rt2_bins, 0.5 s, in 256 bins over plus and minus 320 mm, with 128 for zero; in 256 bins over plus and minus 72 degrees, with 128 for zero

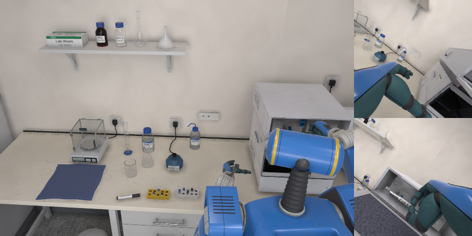R 563 -300 1362, 54 18 -82, 84 0 55, 0, tips 18 36 106, 19 53 108, 7 44 68. L 553 28 1189, 45 -85 -27, -86 -50 12, 96, tips 15 12 123, 21 -106 124, 4 -106 125. Base. Camera -633 392 2131, 88 -3 -48, -4 -100 0

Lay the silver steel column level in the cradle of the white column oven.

0 144 124 123 127 101 119 255 128 128 128 128 128 128 128 128 128 128 128 128 128 128 128 0 128 128 128 128 128 128 128 128 128 128 128 128
